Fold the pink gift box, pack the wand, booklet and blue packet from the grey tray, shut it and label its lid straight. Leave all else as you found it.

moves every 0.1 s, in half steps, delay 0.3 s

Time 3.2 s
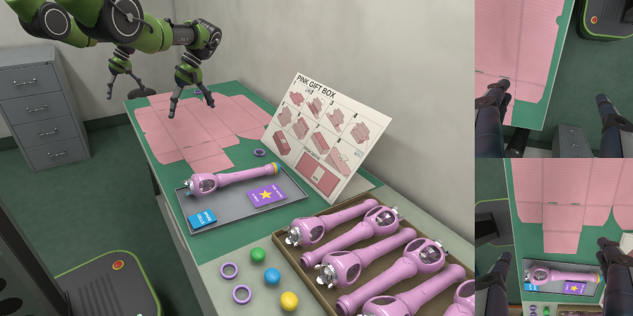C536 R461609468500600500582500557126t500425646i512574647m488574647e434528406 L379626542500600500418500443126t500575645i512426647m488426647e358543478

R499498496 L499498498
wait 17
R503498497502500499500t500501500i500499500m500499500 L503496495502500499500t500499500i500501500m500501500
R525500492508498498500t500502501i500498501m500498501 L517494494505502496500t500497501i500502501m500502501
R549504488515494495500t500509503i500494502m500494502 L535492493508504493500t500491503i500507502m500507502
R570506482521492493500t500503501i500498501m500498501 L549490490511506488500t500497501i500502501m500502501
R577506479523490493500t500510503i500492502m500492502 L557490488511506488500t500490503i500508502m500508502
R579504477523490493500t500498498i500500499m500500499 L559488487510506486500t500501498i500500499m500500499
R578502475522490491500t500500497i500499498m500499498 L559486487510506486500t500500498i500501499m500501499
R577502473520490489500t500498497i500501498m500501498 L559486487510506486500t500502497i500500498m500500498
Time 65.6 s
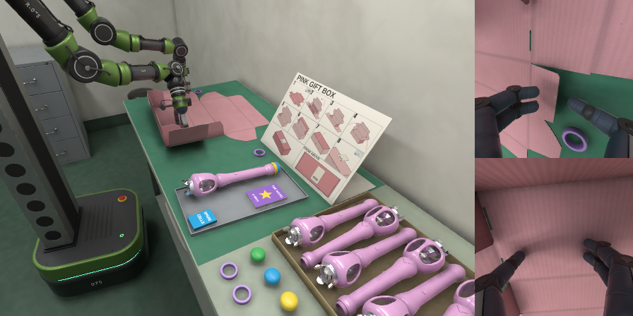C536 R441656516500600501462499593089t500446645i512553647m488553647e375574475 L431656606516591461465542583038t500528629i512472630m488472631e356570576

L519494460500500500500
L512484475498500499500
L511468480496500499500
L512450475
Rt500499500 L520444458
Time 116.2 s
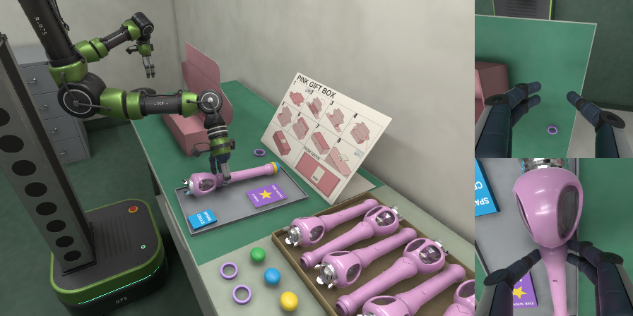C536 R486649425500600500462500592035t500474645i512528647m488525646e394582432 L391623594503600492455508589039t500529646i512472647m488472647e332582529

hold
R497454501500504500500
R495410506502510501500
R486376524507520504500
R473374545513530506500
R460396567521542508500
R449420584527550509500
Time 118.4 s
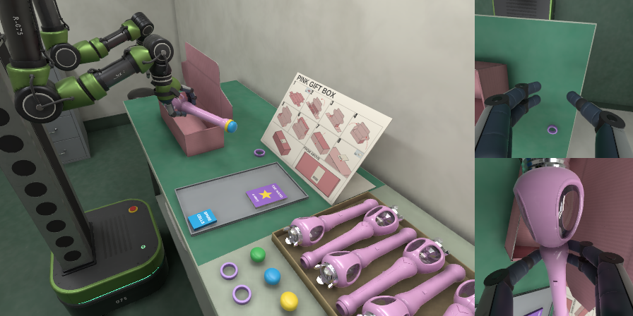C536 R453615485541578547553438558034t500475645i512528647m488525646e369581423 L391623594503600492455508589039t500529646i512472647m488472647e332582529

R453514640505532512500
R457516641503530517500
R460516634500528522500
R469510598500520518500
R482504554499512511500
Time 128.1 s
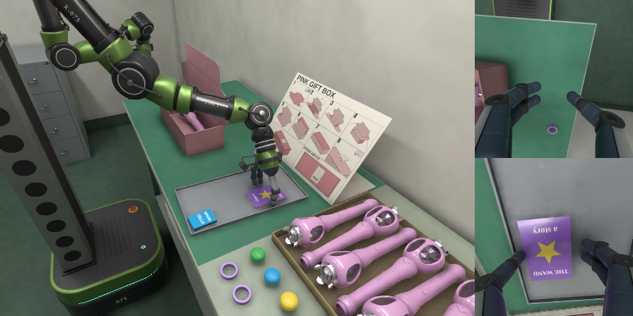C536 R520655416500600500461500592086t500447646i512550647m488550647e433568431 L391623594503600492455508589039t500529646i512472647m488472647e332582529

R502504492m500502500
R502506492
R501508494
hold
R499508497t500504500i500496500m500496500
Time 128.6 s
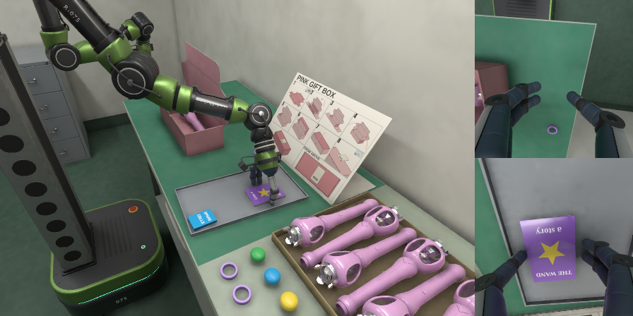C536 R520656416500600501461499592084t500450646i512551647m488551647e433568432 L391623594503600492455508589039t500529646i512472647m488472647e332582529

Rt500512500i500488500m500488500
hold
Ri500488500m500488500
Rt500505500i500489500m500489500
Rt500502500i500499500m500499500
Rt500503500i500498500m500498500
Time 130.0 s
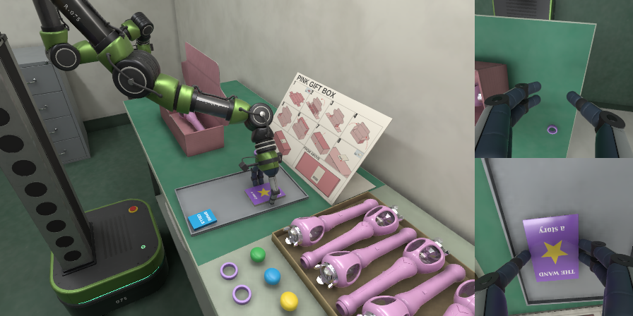C536 R520656416500600500461500592072t500456645i512545646m488545646e434567431 L391623594503600492455508589039t500529646i512472647m488472647e332582529

R496440500i500497500m500497500
R495410502
R487386507501500498500
R469376522502498496500
R445386540503494495500
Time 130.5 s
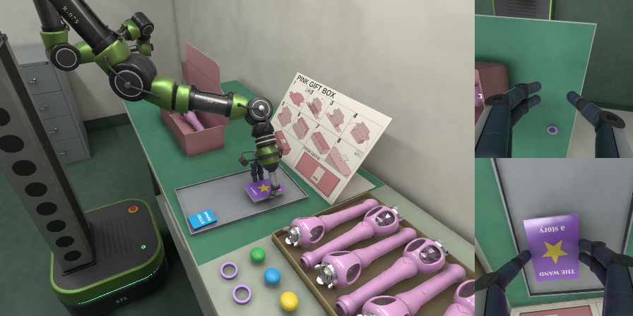C536 R520649416500600500461500592072t500456645i512545646m488545646e431569431 L391623594503600492455508589039t500529646i512472647m488472647e332582529

R416414561505492494500
R396444574506492492500
R386470586507492490500
R383486592505492489500
R387492598505492489500
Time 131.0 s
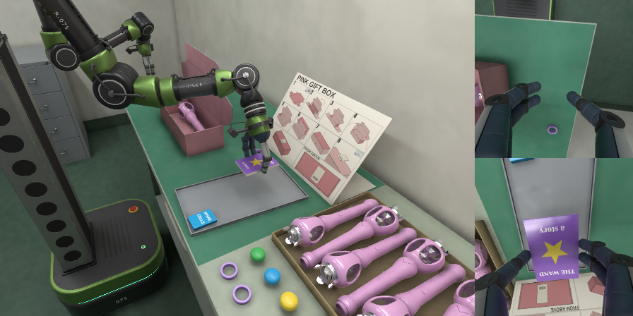C536 R511628423503600502459500591072t500456645i512545646m488545646e418575433 L391623594503600492455508589039t500529646i512472647m488472647e332582529

R393494603507494490500
R399494609508496488500
R406492614508498488500
R411490617508500488500
R414490620508500488500
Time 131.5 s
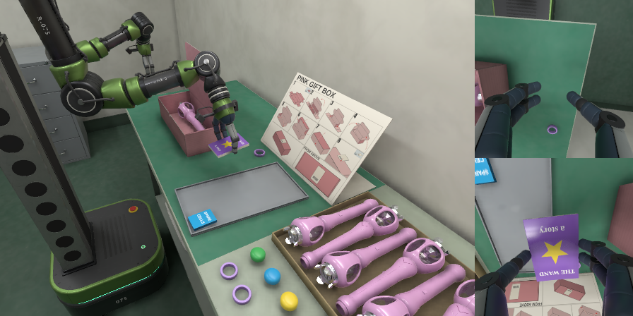C536 R490625442511599506454500589072t500456645i512545646m488545646e394581434 L391623594503600492455508589039t500529646i512472647m488472647e332582529

R415490621508500488500
R417490622508500488500
R417488622506500487500
R417490622506502487500
R416490624508502488500
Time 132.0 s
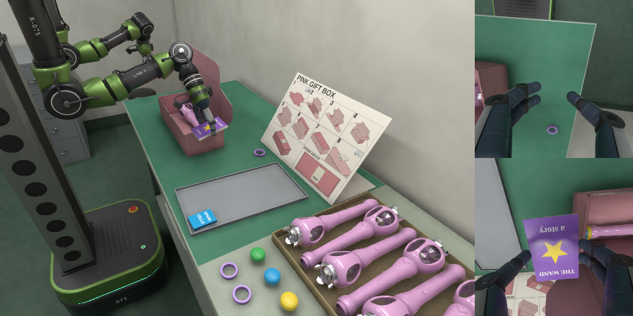C536 R474623464519598510454500589072t500456645i512545646m488545646e381582431 L391623594503600492455508589039t500529646i512472647m488472647e332582529

R416490624508500488500
R416488624508500488500
R417490622508500488500
R417488622508500488500
R420490617508498488500
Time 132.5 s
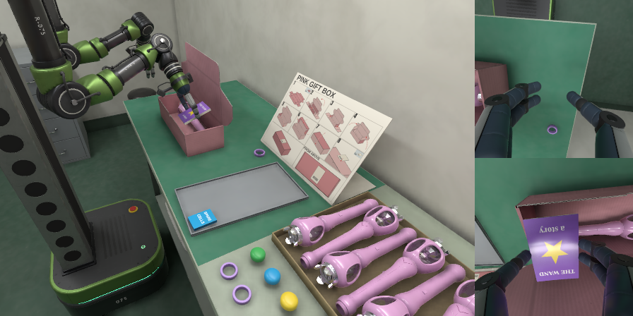C536 R456621491529595514455501589072t500456645i512545646m488545646e381582430 L391623594503600492455508589039t500529646i512472647m488472647e332582529

R442492585507498490500
R467496548
hold
hold
R498498499502498501500
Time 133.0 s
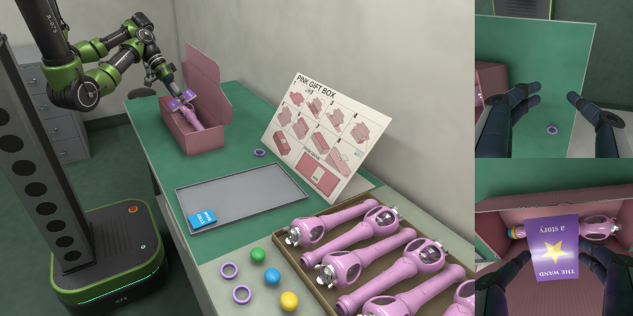C536 R442619513537591518454501589072t500456645i512545646m488545646e385582437 L391623594503600492455508589039t500529646i512472647m488472647e332582529

hold
hold
hold
hold
hold
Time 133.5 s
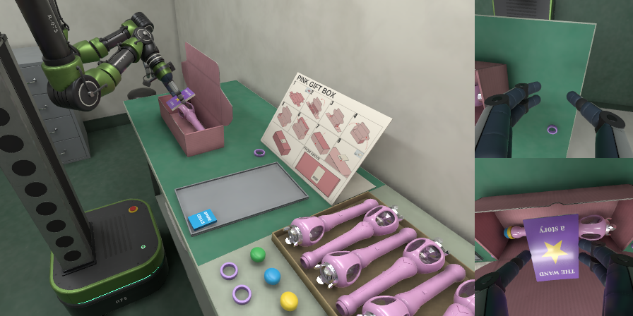C536 R441619514537591520454500589072t500456645i512545646m488545646e385582438 L391623594503600492455509589039t500529646i512472647m488472647e332582529

R499500497
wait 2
R507534499499502502500
R514570503
R516600504
R510610503499502502500
R504608500
R499602497
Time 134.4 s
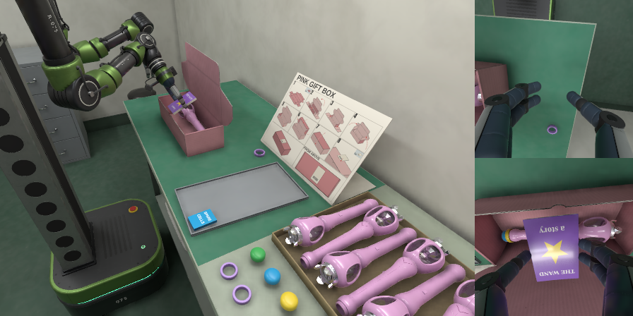C536 R443625514536591519454500589072t500456645i512545646m488545646e385582439 L391623594503600492455509589039t500529646i512472647m488472647e332582529

R497586496
R497568496t500503500i500498500m500498500
R499542497t500501500i500499500m500499500
Rt500499500i500501500m500501500
Rt500498500i500502500m500502500
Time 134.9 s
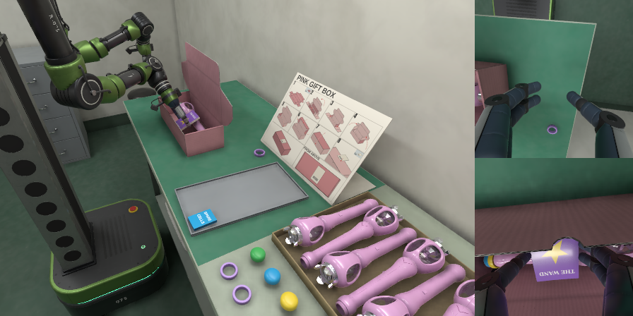C536 R444646515536592518455500589072t500456645i512545646m488545646e386582440 L391623594503600492455509589039t500529646i512472647m488472647e332582529

Rt500496500i500504500m500504500
Rt500495500i500505500m500505500
Rt500495500i500503500m500503500
hold
hold
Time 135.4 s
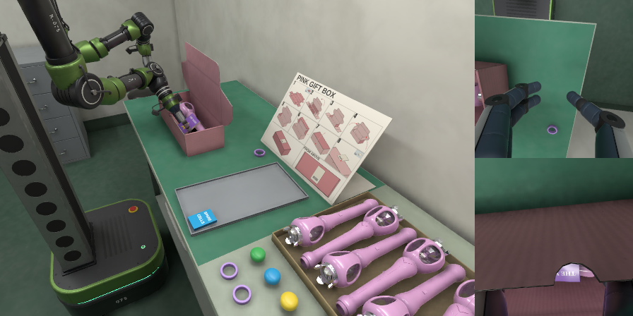C536 R444650515536592518455500589077t500453646i512548646m488548646e386582441 L391623594503600492455509589039t500529646i512472647m488472647e332582529

hold
R498458499
R499416497
R498382495
R499374484
R496386458499502506500
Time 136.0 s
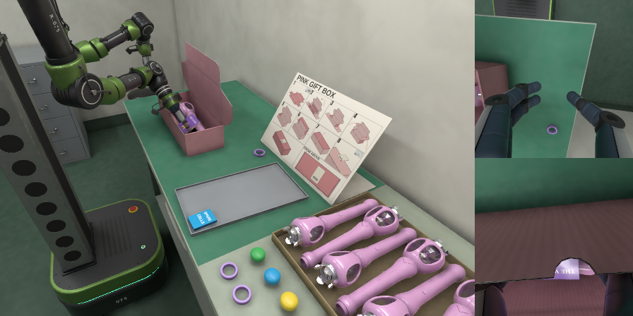C536 R444647515536592518455500589083t500449646i512550646m488550646e386582441 L391623594503600492455509589039t500529646i512472647m488472647e332582529

R495404428500504513500
R492434400500504518500
R491460379500504522500
R489478369500504522500
R490486368499504524500
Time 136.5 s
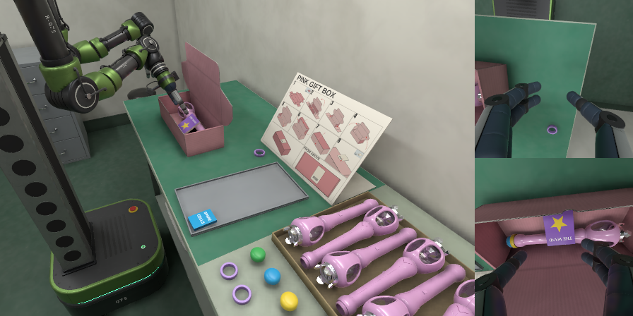C536 R443625508532593518456498590083t500449646i512550646m488550646e384582436 L391623594503600492455509589039t500529646i512472647m488472647e332582529

R490488368500504522500
R490488368499504524500
R490490368499504524500
R490490368499504524500
R490490368500502522500
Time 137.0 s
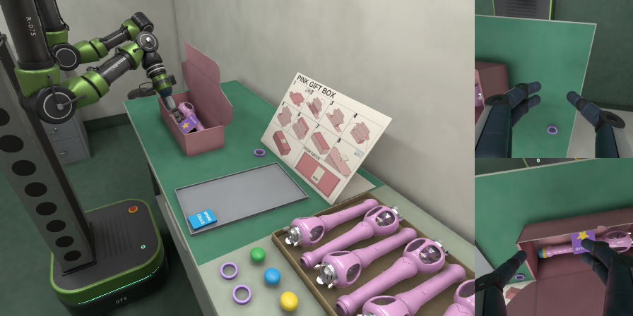C536 R441621482517597518459490591083t500449646i512550646m488550646e376581421 L391623594503600492455509589039t500529646i512472647m488472647e332582529

R489490365500502522500
R488490367500502522500
R489490374501502521500
R492494409501502516500
R494496448
